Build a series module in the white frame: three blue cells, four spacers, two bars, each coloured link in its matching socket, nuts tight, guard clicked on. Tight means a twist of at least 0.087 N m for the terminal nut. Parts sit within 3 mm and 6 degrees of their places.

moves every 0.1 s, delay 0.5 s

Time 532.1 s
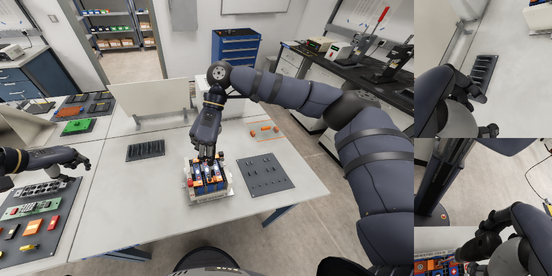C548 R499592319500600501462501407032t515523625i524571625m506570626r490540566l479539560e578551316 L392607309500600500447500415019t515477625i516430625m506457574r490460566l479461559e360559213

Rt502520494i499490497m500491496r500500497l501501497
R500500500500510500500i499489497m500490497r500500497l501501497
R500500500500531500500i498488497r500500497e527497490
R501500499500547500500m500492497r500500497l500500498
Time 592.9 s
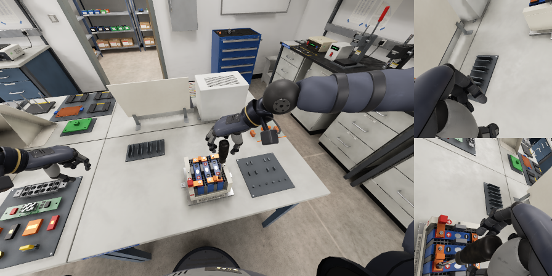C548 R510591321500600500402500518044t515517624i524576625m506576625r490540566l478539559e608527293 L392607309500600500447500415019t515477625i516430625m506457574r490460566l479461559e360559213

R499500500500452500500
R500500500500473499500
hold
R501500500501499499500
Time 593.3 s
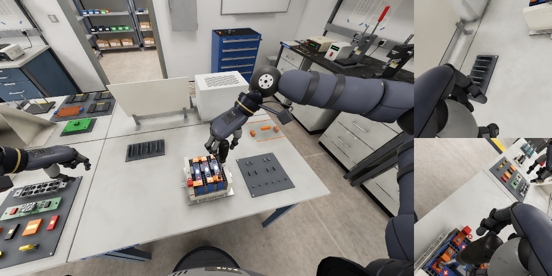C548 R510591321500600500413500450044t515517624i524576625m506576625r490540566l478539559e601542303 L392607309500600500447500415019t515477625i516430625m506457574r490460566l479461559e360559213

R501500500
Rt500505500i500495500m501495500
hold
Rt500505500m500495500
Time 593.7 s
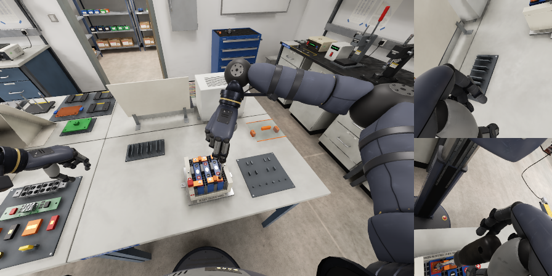C548 R510591320499600499461499408044t515517624i524576625m506576625r490540566l478539559e587545312 L392607309500600500447500415019t515477625i516430625m506457574r490460566l479461559e360559213

Rt500504500i500496500m500495500
Rt500504500i500496500m500495500
Rt500504500i500496500m500495500
Rt500499500i500496500m500495500
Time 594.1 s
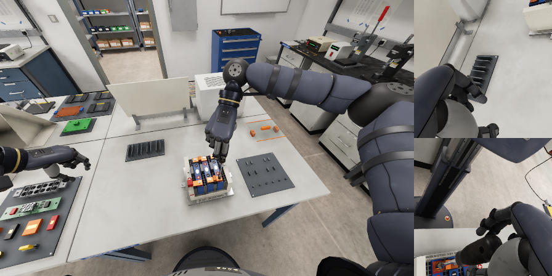C548 R510591321500600500462500407042t515518624i524575625m506575625r490540566l478539559e586544312 L392607309500600500447500415019t515477625i516430625m506457574r490460566l479461559e360559213

Rt500505499i500499500m500498499r500500499
Rt501513497i499496499m500496498r500500497l501501498
Rt502518495i499495498m500495497
R501500500500507500500t501513497r500500497l501501497
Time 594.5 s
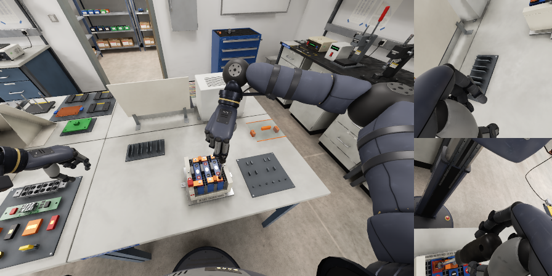C548 R510591321500600500462500407030t515524624i524569625m506568625r490540566l478539559e586544312 L392607309500600500447500415019t515477625i516430625m506457574r490460566l479461559e360559213

R501500500500528500500t501513497i499493498m499493498r500500497e524498488
R501500500501546500500t501513497r500500497l500500498
R502500499501554501500t501515497i499492499m500492498r500500497l500500498e542491473
R502500499501554501500t502517496i499491498m500492497r500500497l500500498
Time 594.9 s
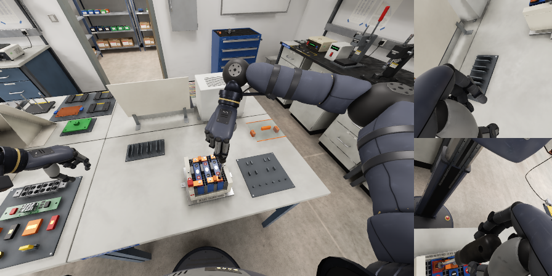C548 R510591321500600500462500407028t515524624i524568625m507566625r490540565l479539559e586544312 L392607309500600500447500415019t515477625i516430625m506457574r490460566l479461559e360559213

R501500499500550501500t502519495i499491498m500491497l500501498
R499500500500547501500r500501497l500501498e521478477
R499500501500542501500l500501498
R500500500500537501500l500501498e507476486
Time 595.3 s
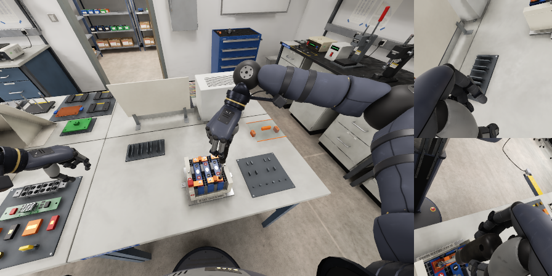C548 R510591321501600500431501428026t515526624i524568625m506566625r490540561l479540556e595544307 L392607309500600500447500415019t515477625i516430625m506457574r490460566l479461559e360559213

R500500499501535501500r500501499
R501500499501535500500e498490498
R500501499500536500500
R500501501500537500500r499502499
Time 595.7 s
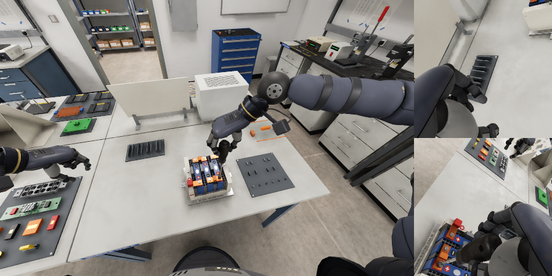C548 R510591321500600501400501497025t514526624i524567625m506566625r490540558l478541553e608537297 L392607309500600500447500415019t515477625i516430625m506457574r490460566l479461559e360559213

R499500501500540500500
R499501501500545500500
R499501501500548500500
R500501500500552500500
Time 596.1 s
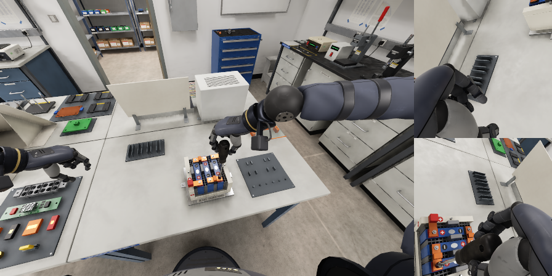C548 R510591321500600501413500549025t514526624i524567625m506566625r490541556l478542551e609529293 L392607309500600500447500415019t515477625i516430625m506457574r490460566l479461559e360559213

R500501500500555500500e441486525
R500501500500556500500
R500501500499556499500e442481511
R500501500499555499500e444468499
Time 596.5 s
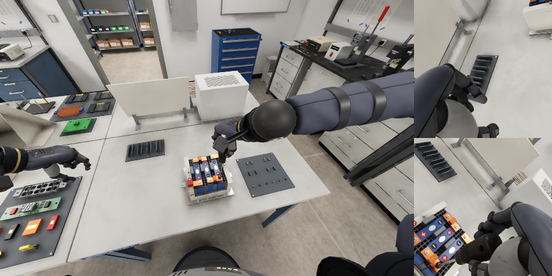C548 R510591321500600501457499590025t514526624i524567625m506566625r490543556l478542551e600525299 L392607309500600500447500415019t515477625i516430625m506457574r490460566l479461559e360559213

R501501500499556499500e453476496
R501501499499556500500e464490499
R500502499499554499500t504518495i498491498e460472486
R501502499499548499500e446450465
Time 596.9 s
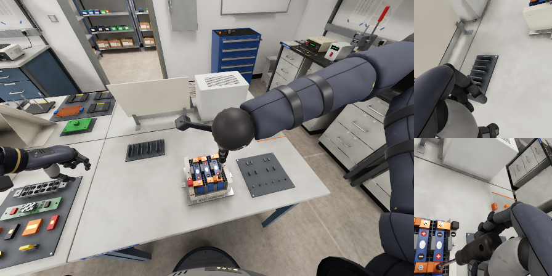C548 R510591321499600502535499594025t514526624i524567625m506566625r490543556l478542551e578521310 L392607309500600500447500415019t515477625i516430625m506457574r490460566l479461559e360559213

R500501499500544500500e443454458
R498500500500533501500e458475470
R498501502500515501500
R501501502
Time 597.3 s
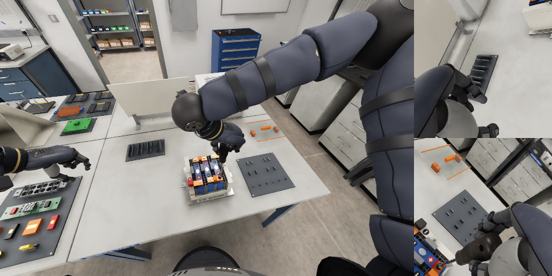C548 R511591321500600501593500536025t514526624i524567625m506566625r490543556l478542551e559511310 L392607309500600500447500415019t515477625i516430625m506457574r490460566l479461559e360559213

R503501501499500501500
hold
hold
R498501499500499500500t501509498i499495499m500496499
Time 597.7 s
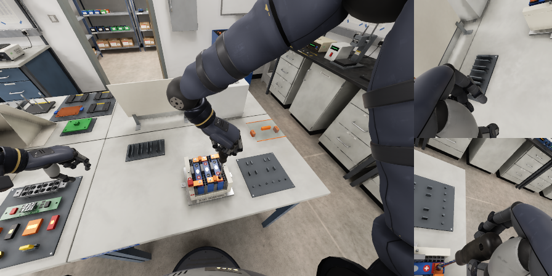C548 R511591321501600501596499474025t515526624i524568625m506566625r490543556l478542551e538494296 L392607309500600500447500415019t515477625i516430625m506457574r490460566l479461559e360559213

R499501500500498500500t499500500i500499500m500499500
R501501501500497500500t500499500i500502500m500501500
R501501501500493500500t500498500i500503500m500503500e506502504
R501501500499475500500t500497500i500504500m500504500e521507512
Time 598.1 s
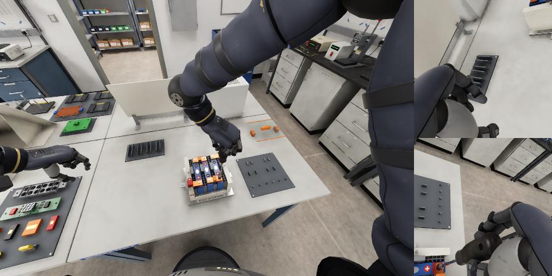C548 R510591321500600501596500471025t516526624i524568625m506566625r490543556l478542551e536494294 L392607309500600500447500415019t515477625i516430625m506457574r490460566l479461559e360559213

R501501499499455500500t500493500i500507500m500510500r500499502l500499501e529506511
R501500500500446500500m500508500r501497503l501497503e535507511
R500499499500444500500t500496500i500503500r500499505l500499504e543514515
R500500500500444500500r500499504l500499503e550523517
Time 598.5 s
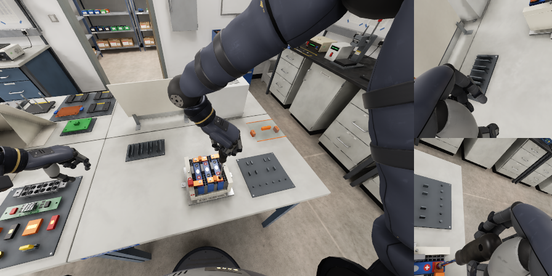C548 R511591321501600501596500473028t515524624i524569626m506566625r490543556l478542551e537494295 L392607309500600500447500415019t515477625i516430625m506457574r490460566l479461559e360559213

R500500501501445500500l500501504e550519509
R500500501501445500500r500500502l501499504
R500500500500445500500r500500502l501499504e553507490
R500500499500445500500r500500502
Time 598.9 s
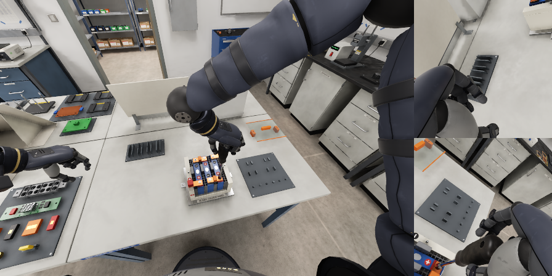C548 R511592321501600500595499530042t516518624i524576626m506575625r490541558l478540552e548497299 L392607309500600500447500415019t515477625i516430625m506457574r490460566l479461559e360559213

R501499500500445500500r500500502e560516482
R501500500500449500500r500500502
R501500501500453501500r500500502e542515480
R501501501499458501500
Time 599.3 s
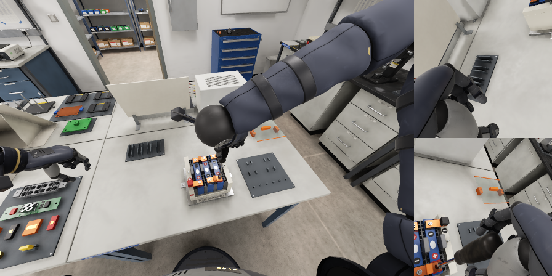C548 R510592321501600500540499592044t515517624i524576626m506577625r490541562l478540557e570504303 L392607309500600500447500415019t515477625i516430625m506457574r490460566l479461559e360559213

R500499501499464500500
R499499501500468500500
R499499502500470501500e513520500
R500500502500469501500e516538507
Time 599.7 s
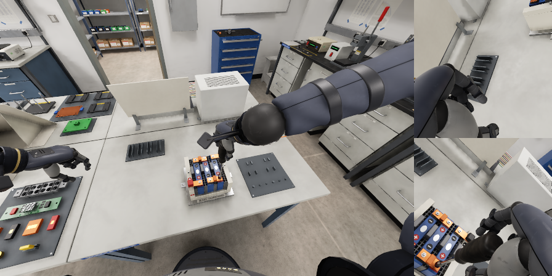C548 R510592321501600501460500592044t515517624i524576626m506577625r490541565l479539560e594511296 L392607309500600500447500415019t515477625i516430625m506457574r490460566l479461559e360559213

R501501501500468500500e514546511
R502501501500467500500e507547513
R501500501500462500500e498550517
R499500500500454499500e485544523
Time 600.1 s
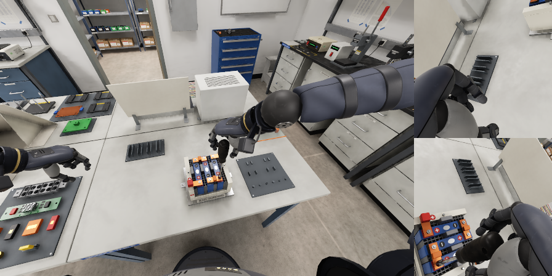C548 R510591321501600501417501555044t515517624i524576626m506577625r490541566l479539560e604514291 L392607309500600500447500415019t515477625i516430625m506457574r490460566l479461559e360559213

R499500500500458500500
R499500500500478500500
R499500500500494500500
hold
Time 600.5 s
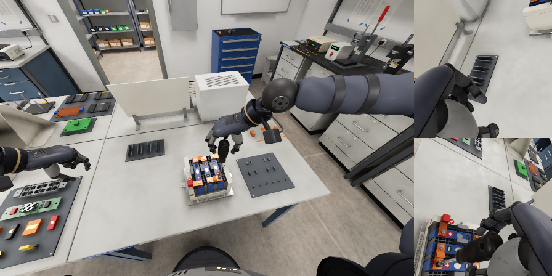C548 R510591321501600501401500510044t515517624i524576626m506577625r490541566l479539560e608532295 L392607309500600500447500415019t515477625i516430625m506457574r490460566l479461559e360559213

hold
hold
hold
R500501502
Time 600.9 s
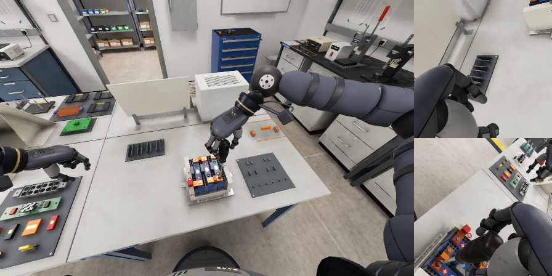C548 R510591321500600501409500459044t515517624i524576626m506577625r490541566l479539560e603545302 L392607309500600500447500415019t515477625i516430625m506457574r490460566l479461559e360559212

R501501502
hold
hold
hold
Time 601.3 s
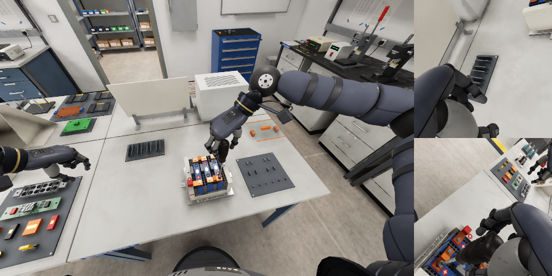C548 R510591321500600501409500458044t515517624i524576626m506577625r490541566l479539560e603545303 L392606309500600500447500415019t515477625i516430625m506457574r490460566l479461559e360559213

Rt500502500i500498500m500498500
Rt500505500i500494500m500495500
Rm500495500
Rt500505500i500494500m500495500
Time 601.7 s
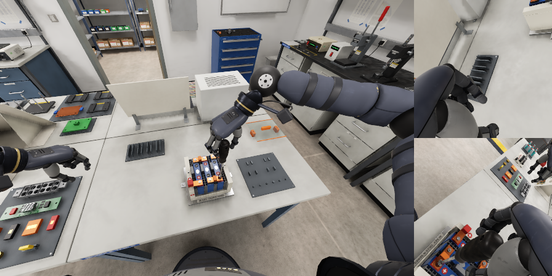C548 R510591322500600501409500458044t515517624i524576626m506577625r490541566l479539560e603545302 L392607309500600500447500415019t515477625i516430625m506457574r490460566l479461559e360559213

Rt500504500i500494500m500495500
Rt499504500i500494500m500495500
Rt499500500i500499500m500495500
Rm500495500
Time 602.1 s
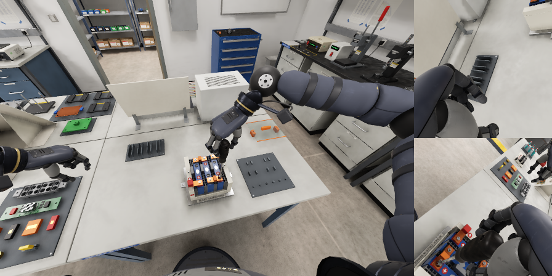C548 R510591322500600501409500458038t515520624i524572626m506573625r490541566l479539560e603545302 L392607309500600500447500415019t515477625i516430625m506457574r490460566l479461559e360559213

Rm500494500
Rt501509499i499494499m500498499
Rt502518496i499490498m500496497r500500497l500500498
Ri499492498l501500497
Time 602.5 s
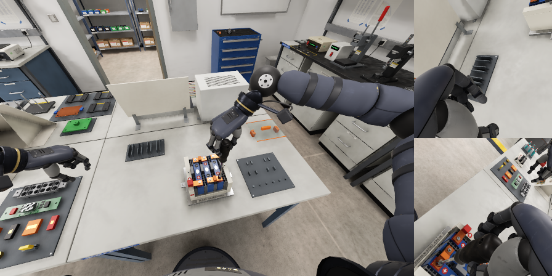C548 R510591322500600501409500458029t515523625i524567626m506567626r490541566l479539560e603545302 L392607309500600500447500415019t515477625i516430625m506457574r490460566l479461559e360559213

Rt501517495i499491497m500494497r500500497
R500500500500515500500i498490497m500493497r500500497l501501497
R500500500500536500500
R501500499500544500500t503518495r500500497l500500498e519477480
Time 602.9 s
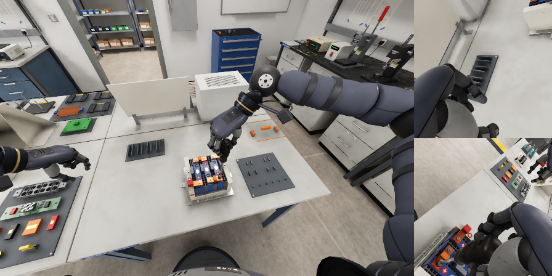C548 R510591322500600501409500458028t515523625i524566626m506565626r490541566l479539560e603545302 L392607309500600500447500415019t515477625i516430625m506457574r490460566l479461559e360559213

R501499498501541501500t504520495i499489497m499491497r500500497l500500498
R500499499501538501500t505523493i498487496m499490496l500500498
R499500500500537500500r500501497l500501498
R499500500500537500500l500501498e498494501
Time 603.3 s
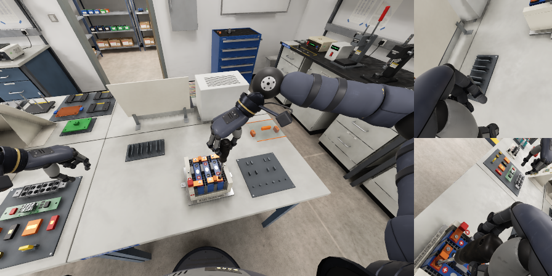C548 R510592322501600501403501474026t513524624i524566625m506565625r490540561l479539556e605545301 L392607309500600500447500415019t515477625i516430625m506457574r490460566l479461559e360559212

R500499500500536500500
R500499501500529501500
R500499501500521501500t506523494r499502499l500501499
R500499500500516500500
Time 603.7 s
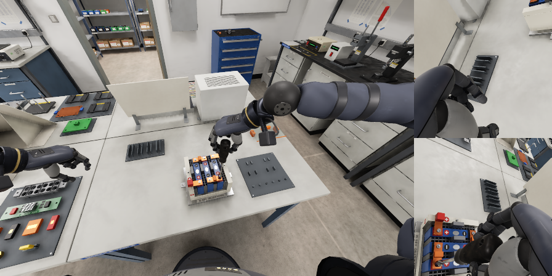C548 R510592322500600501406500535025t513525624i524566625m506565625r490540558l479540553e610536294 L392607309500600500447500415019t515477625i516430625m506457574r490460566l479461559e360559213

R500499500500515500500
R500500500501515500500
R500500500501515500500
R500499500500515500500
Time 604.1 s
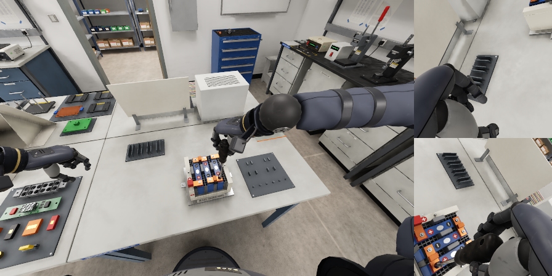C548 R510592322500600501432499573025t513525624i524566625m506565625r490541557l478541551e608534296 L392607309500600500447500415019t515477625i516430625m506457574r490460566l479461559e360559213

R500500500500516500500t508523493
R500500500500517500500
R500500500500518499500
R500500500500518500500
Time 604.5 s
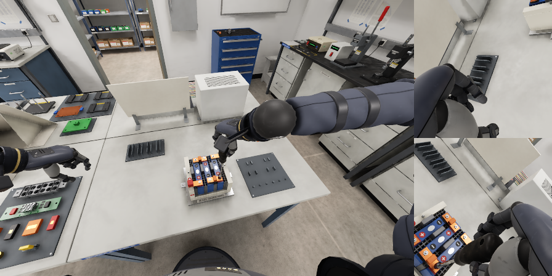C548 R511592322500600501451499587025t512525624i524566625m506565625r490543556l478542551e604533299 L392607309500600500447500415019t515477625i516430625m506457574r490460566l479461559e360559213

R500500500500518500500e481492509
R500500500500520500500
R500500500500532500500
R500500500500543500500t509522493i498486496e454487516
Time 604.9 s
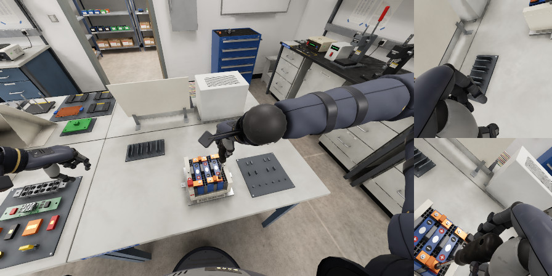C548 R511592322500600501473499596025t512525624i524566625m506565625r490543556l478542551e599531303 L392607309500600500447500415019t515477625i516430625m506457574r490460566l479461559e360559213

R499500500500492500500e508500496
hold
R505500499
Ri497485495m500493497
